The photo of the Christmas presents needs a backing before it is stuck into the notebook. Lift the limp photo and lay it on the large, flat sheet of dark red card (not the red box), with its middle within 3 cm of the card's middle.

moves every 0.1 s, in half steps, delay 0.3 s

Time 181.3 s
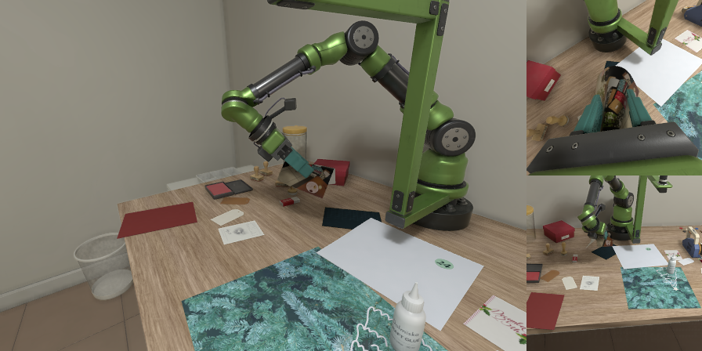C520 R524553400571570508511500401044e553483412

R461488545500460498500
R456490540500460500500
R452492536500460500500
R449494531500462500500
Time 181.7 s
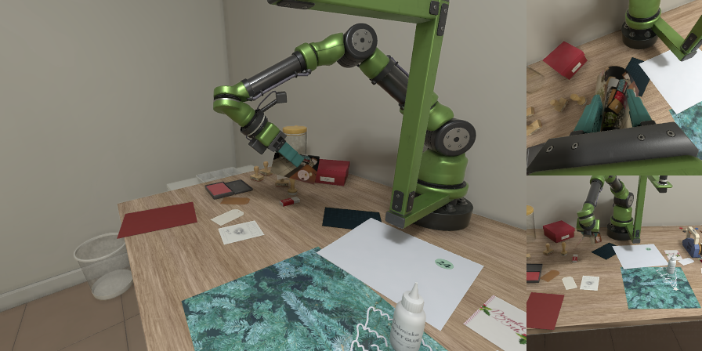C520 R517550410567569528539500408044e552485409

R446496526500462500500
R444498522500460500500
R443498520500460502500
R441500516500462502500
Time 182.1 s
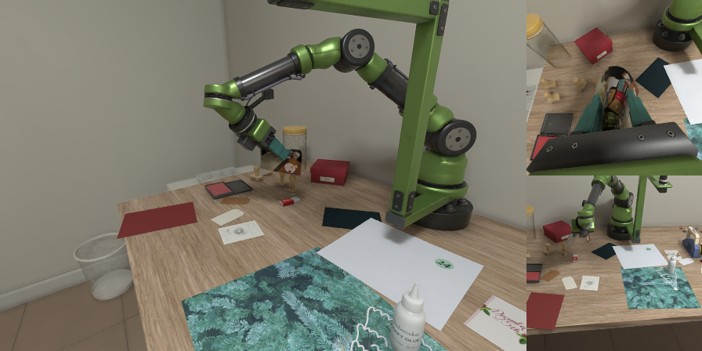C520 R507548417556569546563500423044e549488406

R440500511500462500500
R440502510500462500500
R440504508500462500500
R439506503500462500500e489518506
